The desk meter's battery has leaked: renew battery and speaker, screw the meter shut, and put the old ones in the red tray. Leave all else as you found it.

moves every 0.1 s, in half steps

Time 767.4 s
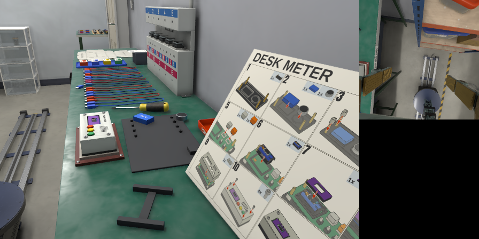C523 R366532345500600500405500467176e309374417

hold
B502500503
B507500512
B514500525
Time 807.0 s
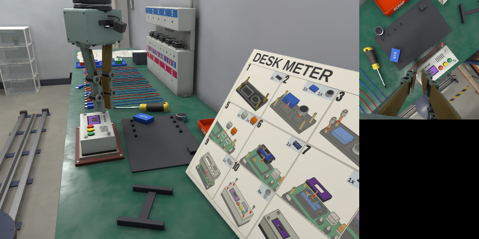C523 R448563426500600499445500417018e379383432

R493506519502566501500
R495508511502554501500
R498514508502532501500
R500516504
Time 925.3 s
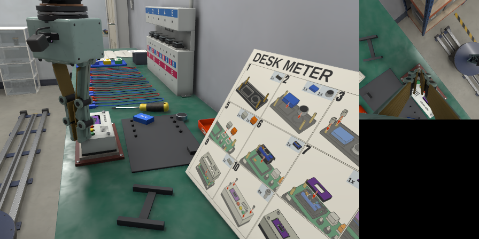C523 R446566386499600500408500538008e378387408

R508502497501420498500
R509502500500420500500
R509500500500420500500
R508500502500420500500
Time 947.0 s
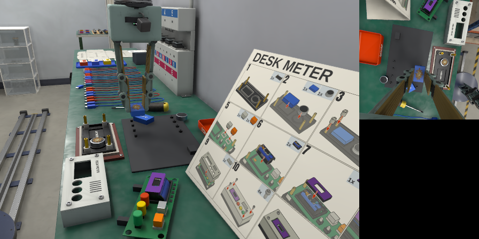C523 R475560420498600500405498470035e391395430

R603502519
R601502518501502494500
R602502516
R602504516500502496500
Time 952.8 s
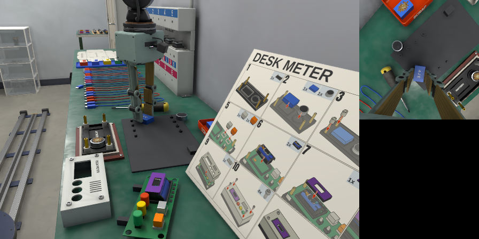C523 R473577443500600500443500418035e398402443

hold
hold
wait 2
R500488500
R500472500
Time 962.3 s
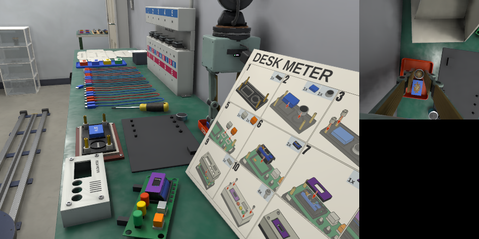C523 R532577417500600500404500473035e423447428

hold
hold
R500502500500500500511
hold
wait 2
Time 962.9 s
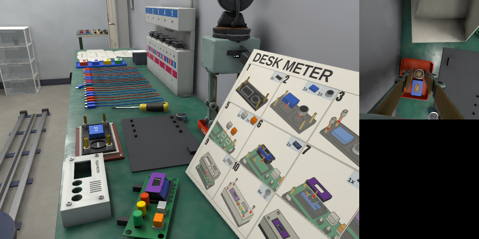C523 R532577417500600500404500473046e423447428

R500496500
R500482500
R496466500
R480452499
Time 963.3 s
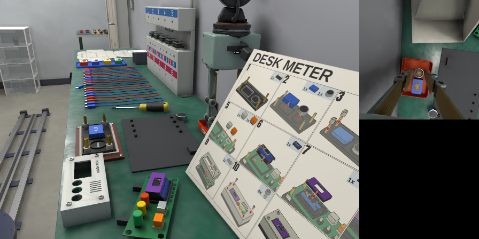C523 R532574417500600500404500473046e422445428

R467448503500500500508
R464454518
R467466535501498503500
R457480557
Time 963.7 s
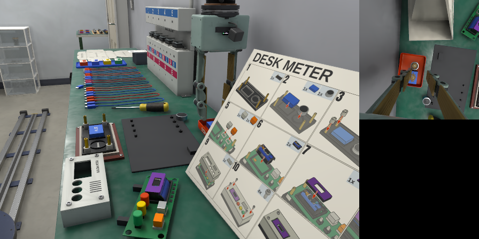C523 R524564421501600500404501473054e416431430

R444486575499496502500
R436492586499496502500
R437498584501496503500
R444506575501496503500
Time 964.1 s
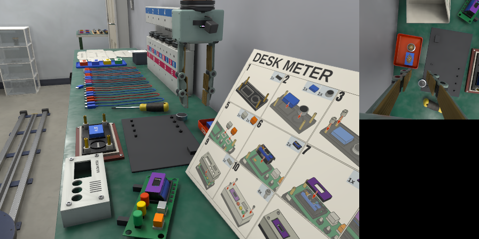C523 R511562438501600500405501470054e409417440

R455508562501496503500
R469514543
R483518525503498504500
R493514510503498504500
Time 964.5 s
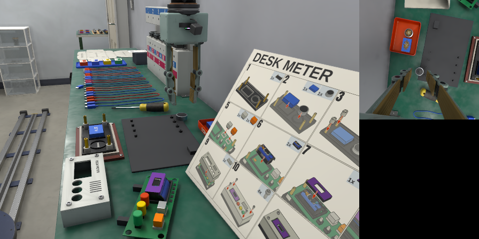C523 R504565448501600499405501468054e406413446

hold
R500498500
hold
R500504500
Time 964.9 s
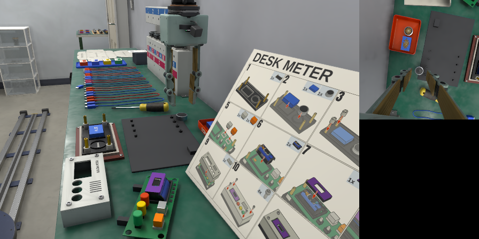C523 R504566449500600500405500467054e407414446

R500518500
R497536501
R499542502
R500538500
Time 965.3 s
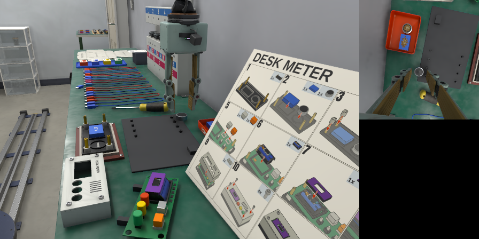C523 R504572449500600500405500467054e409417446

R500528500
R500518500
R500508500
hold
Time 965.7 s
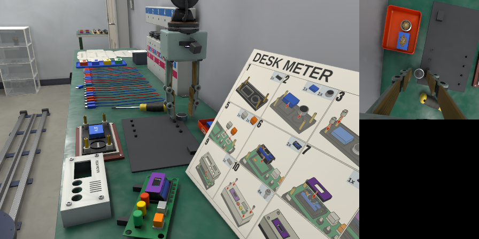C523 R504577449500600500405500467054e410419446

hold
R500500500500500500478
hold
hold
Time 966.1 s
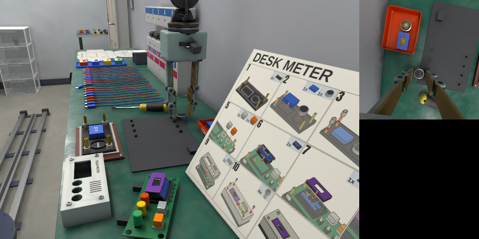C523 R504577449500600500405500467037e410420446

hold
hold
hold
R500500500500500500496
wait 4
R500488500
R500472500
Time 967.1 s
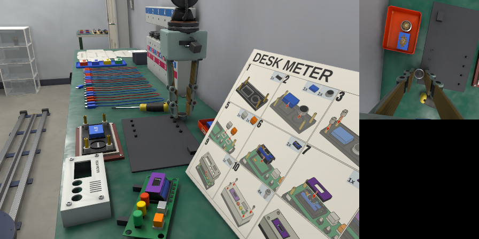C523 R504575449500600500405500467035e410419446

R500450500
R499438497
R486444488
R474462476
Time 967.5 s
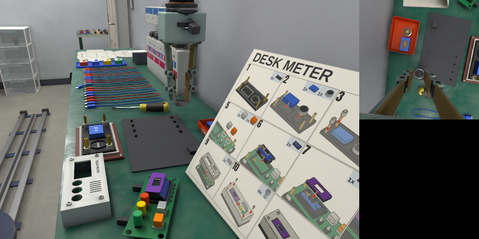C523 R502563447501600500405501467035e405412445

R454478458
R437484443
R428490434
R427496431
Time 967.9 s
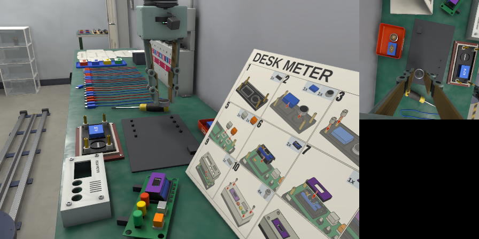C523 R488560434502600501405502467035e397401438

R428500434
R425500435
R428500434
R428500434
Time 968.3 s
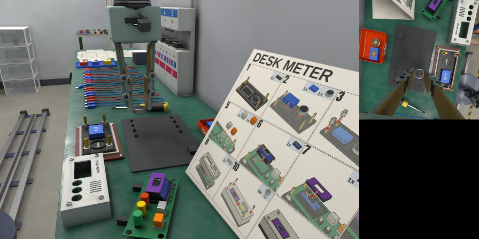C523 R472561420501600501405502467035e389393430

R426498433
R428500434
R432502436
R436506440
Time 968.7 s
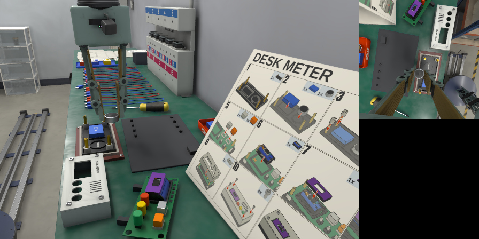C523 R456561406501600501405502467035e381386421

R450512452
R465522468
R483534485
R496544495
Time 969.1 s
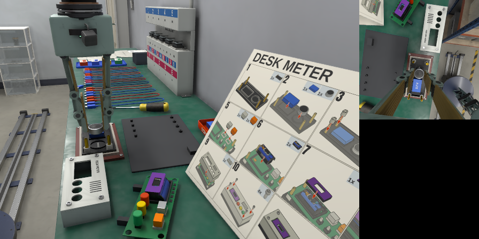C523 R449567400500600501405500468035e380386416

R502542501
R502532501
R500516500
R500506500
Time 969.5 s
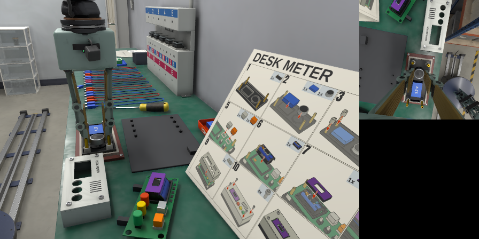C523 R450573400500600500405500467035e385391415

hold
hold
R500504500
R500508500
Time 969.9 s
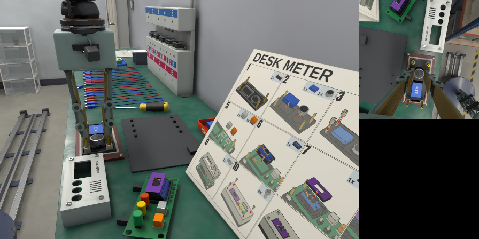C523 R450573400500600500405500467035e385391415

R500510500
R500508500
R500510500
R500514500
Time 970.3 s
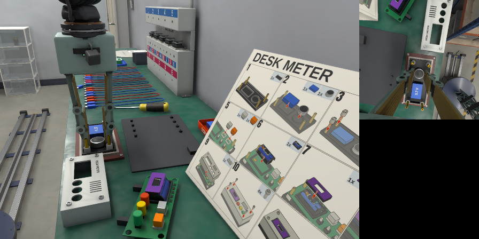C523 R450575400500600500405500467035e386392415

hold
hold
R500504500
R500502500500500500511
R500500500
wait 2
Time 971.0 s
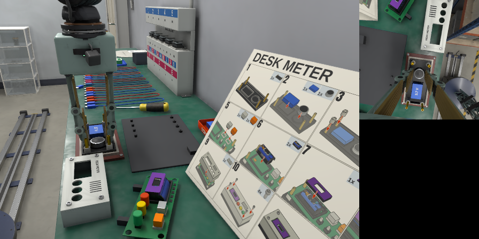C523 R450575400500600500405500467046e386392415

R498498499
R498486499
R500472500
R499458502
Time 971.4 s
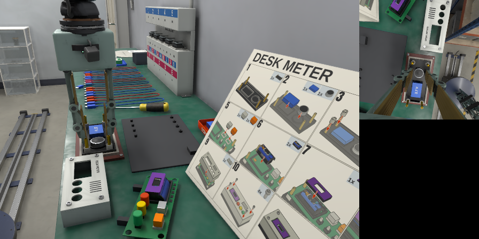C523 R450572400500600500405500467046e384390415

R503452499500500500540
R512458486500504500500
R525472468499510502500
R542486445501514503500
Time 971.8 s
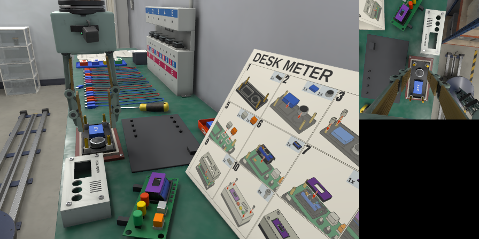C523 R452563397500600500404500471069e380387415

R553494431500516500500
R558500422500516500500
R560502423498516499500
R561502421499516497500
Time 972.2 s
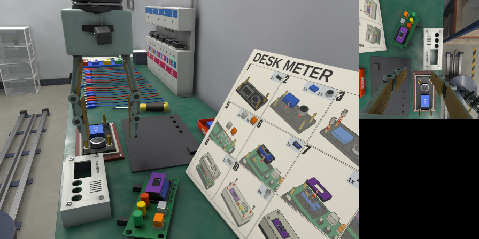C523 R464562381499600501402499483086e386394406

R560502423497516496500
R561502421497518496500
R562502422497516496500
R559504420497516496500
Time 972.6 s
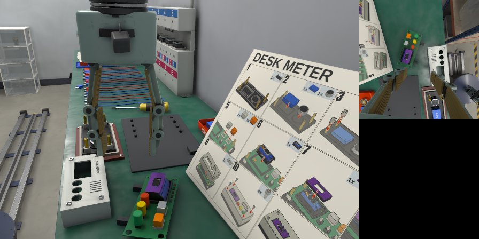C523 R478562363499600501400499495086e392405396

R559508425497516496500
R553514433497516496500
R544520444497516496500
R530524464496514495500
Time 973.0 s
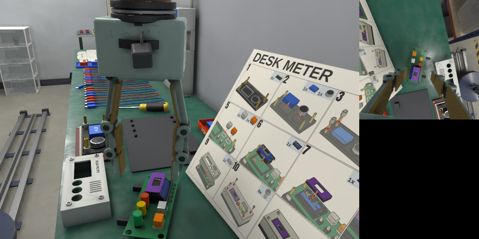C523 R489564349499600502400498508086e398418387

R514524480496512498500
R504514493
R501506498497502496500
hold
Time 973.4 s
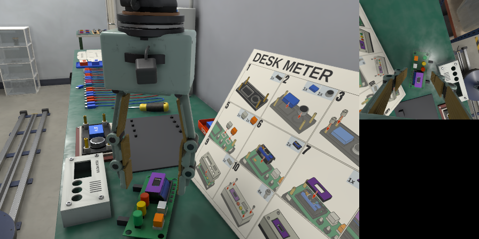C523 R491568346499600501401499514086e399421386

hold
R500520500
R501538498
R501546498
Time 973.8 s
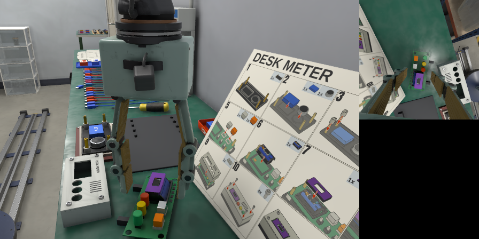C523 R491572346500600500401500513086e400423386

R500538500
R500526500
R500520500
hold
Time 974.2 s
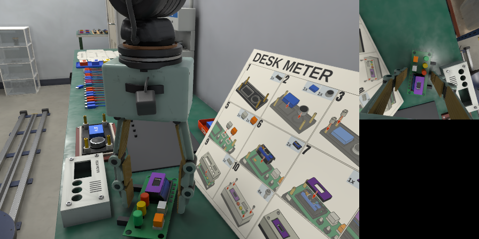C523 R491579346500600500401500513086e402426385

R500502500
hold
R500500500500500500478
hold
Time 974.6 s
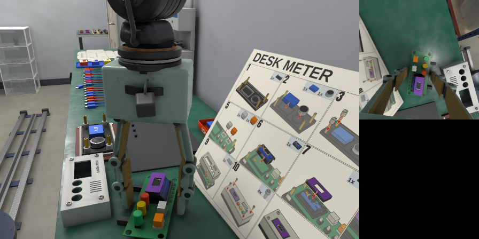C523 R491579346500600500401500513085e402426385

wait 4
R500500500500500500496
hold
hold
R500490500
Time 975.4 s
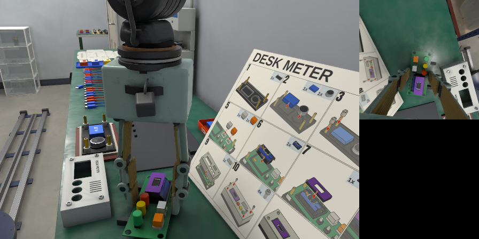C523 R491579346500600500401500513066e402426385

R500478500
R500460500
R499448502
R491448513500496500500
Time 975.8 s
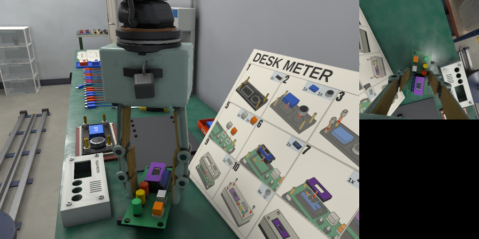C523 R491571346500600500401500513066e400422386

R481454528500490500500
R463468551501486503500
R450474571501484503500
R442486583501484503500
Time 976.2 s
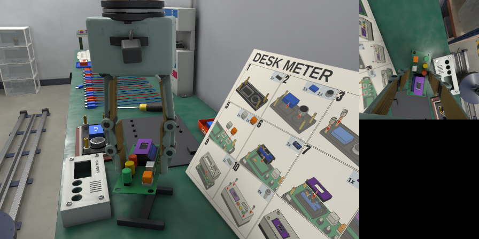C523 R483563356501600500400501504066e394409393

R439492588501484503500
R440496586503484504500
R438498585503484504500
R439500584502484505500
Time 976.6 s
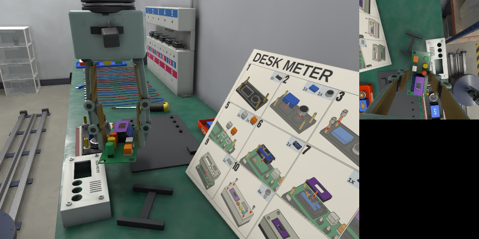C523 R470562375502600499400502491066e387397404

R441500584503482504500
R441500584503482504500
R439500584503484504500
R442502583503484504500
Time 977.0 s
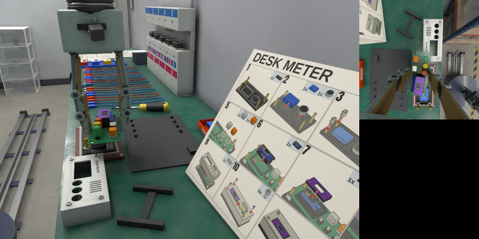C523 R457562394502600499402502479066e381388414

R445506577504484505500
R458512560504486505500
R473520540503488504500
R487522520
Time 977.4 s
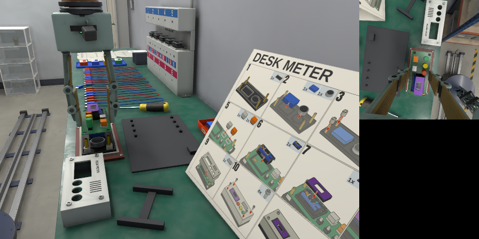C523 R447565407501600499405500468066e379384421

R497516505
R501508498
hold
R500500500
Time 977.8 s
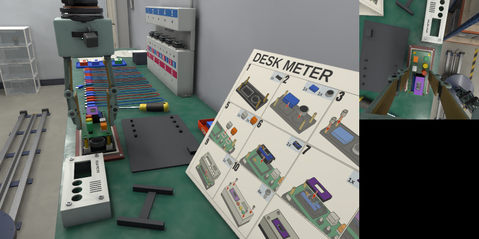C523 R447567408500600500405500467066e381386421

hold
hold
R500502500
R500508500
R500510500
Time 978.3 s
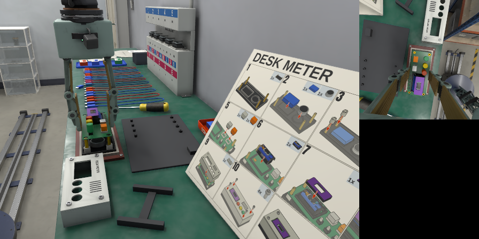C523 R447569408500600500405500467066e381386421

R500510500
R498510499
R498514499
R499518502
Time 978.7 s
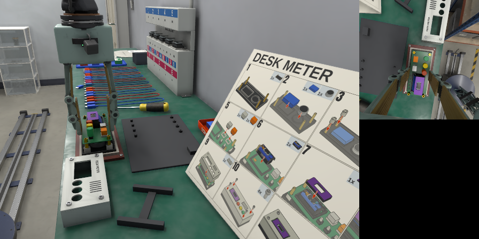C523 R447571408500600500405500467066e383388420

R499518502
R500516500
R500510500
R500506500
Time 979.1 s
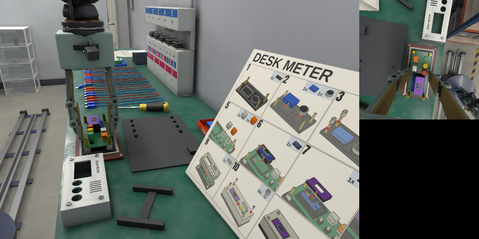C523 R447574408500600500405500467066e385390420

hold
hold
R500500500
hold
hold
hold
R500500500500500500515
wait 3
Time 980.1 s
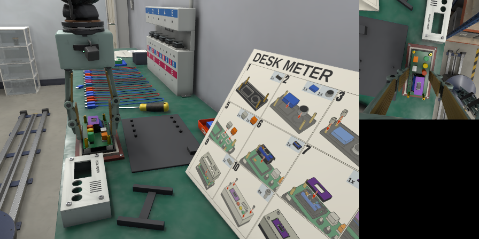C523 R447574408500600500405500467080e385390420

hold
hold
R500496500
R500484500
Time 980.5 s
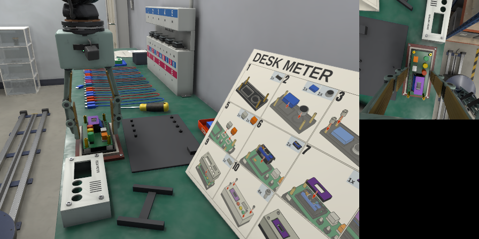C523 R447573408500600500405500467082e385390420

R500470500
R500454500
R502452492500500500516
R504462471
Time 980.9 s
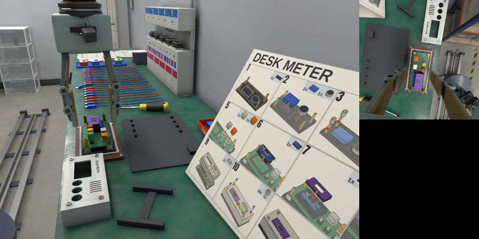C523 R447564407501600500405501467083e379384421

R510482445
R517494419
R521498403
R520500396
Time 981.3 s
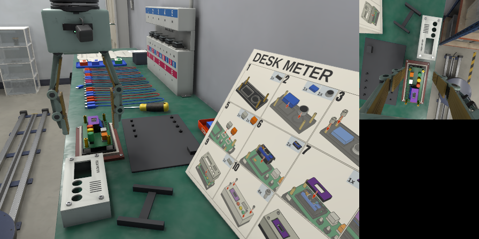C523 R451562389500600501405500467098e378386411

R520500396
R520500396
R518504399
R516508412
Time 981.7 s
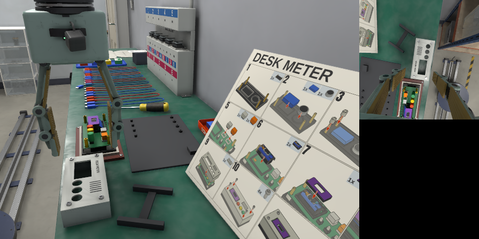C523 R454563366499600502405500467098e380392398

R513512430
R509518455
R506516476
R502510492
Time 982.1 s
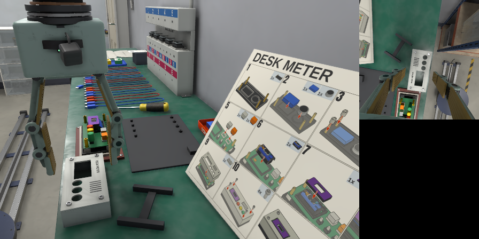C523 R456566357500600501405500467098e382396391

hold
hold
hold
R499518502
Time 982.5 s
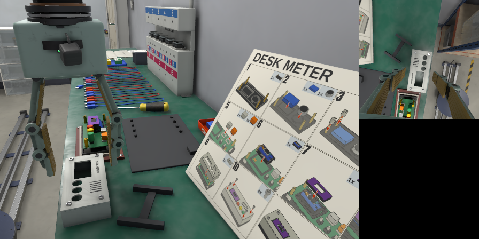C523 R456566357500600500405500467098e382396391

R497538501
R498548499
R500540500
R500528500
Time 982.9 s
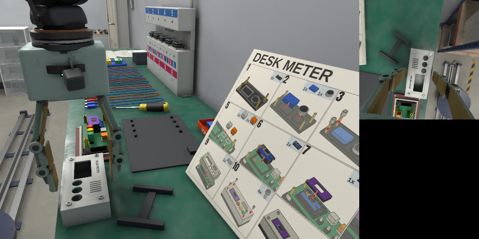C523 R456575357500600500405500467098e385401390

R500518500
R500506500
hold
hold
R500500500500500500476
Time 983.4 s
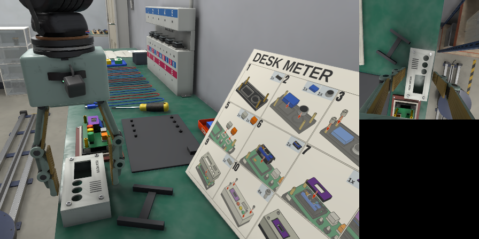C523 R456577357500600500405500467098e386402389

hold
hold
hold
hold
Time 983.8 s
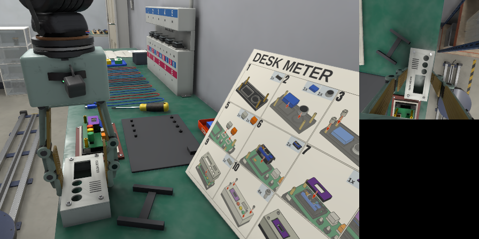C523 R456577357500600500405500467077e387402389

hold
R500500500500500500496
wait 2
R500488500
R500474500
R500450500
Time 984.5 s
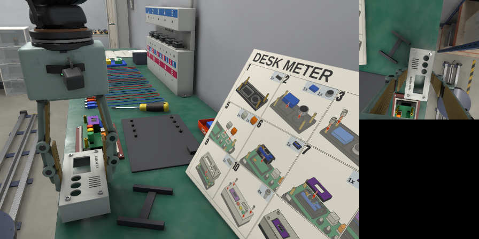C523 R456573357500600500405500467077e385401390

R499436502
R496442516
R494458533
R490472563
